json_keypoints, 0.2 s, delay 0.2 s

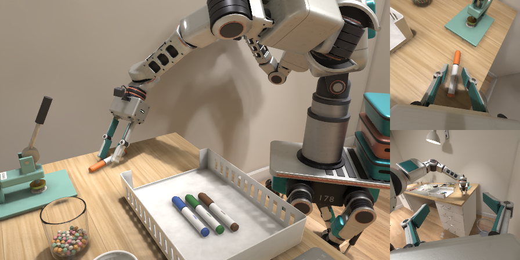R 467 -105 293, 21 98 -7, 98 -21 7, 144. L 712 556 25, 22 61 -76, 94 -34 0, 42. Camera 286 1286 458, 21 -89 -40, -97 -23 0
{"right": {"points": [441.7, -222.1, 301.6, 387.0, -88.2, 287.3, 547.0, -121.9, 299.3]}, "left": {"points": [685.7, 482.3, 116.5, 741.1, 545.1, 25.1, 683.1, 566.0, 25.1]}}

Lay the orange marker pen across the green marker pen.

{"right": {"points": [441.8, -222.1, 301.4, 387.1, -88.2, 287.2, 547.1, -121.9, 299.1]}, "left": {"points": [685.8, 482.5, 115.9, 722.4, 552.0, 24.6, 702.0, 559.3, 24.5]}}
